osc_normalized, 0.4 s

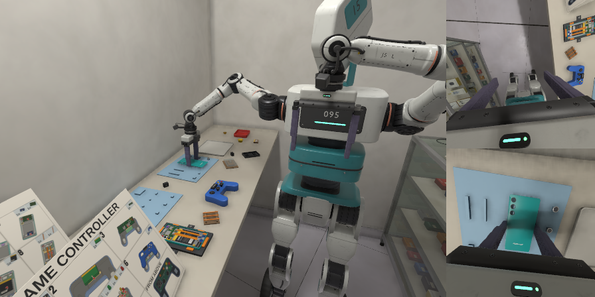R -5 -673 24, 0 0 -100, -100 -4 0, 75. L 373 -15 348, 0 0 -100, 0 -100 0, 128. Base. Camera 1049 4 611, -84 -39 -38, -42 91 -1

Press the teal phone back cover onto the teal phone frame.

[0.057, 0.033, 0.234, 0.000, 0.000, 0.000, -0.14, 0.000, 0.000, 0.000, 0.000, 0.000, 0.000, -1.00, 0.000, 0.000, 0.000]
